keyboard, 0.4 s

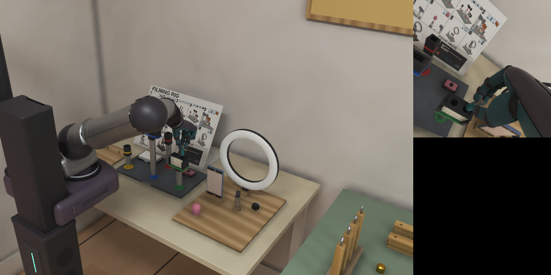R -78 819 1465, 0 100 4, 57 -3 82, 6, tips 15 35 124, 24 56 126, 6 56 125, -10 43 56, -22 42 51. Base. Camera 1781, 1 47 88, 100 -2 0

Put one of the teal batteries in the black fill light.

> a2 f5 x6
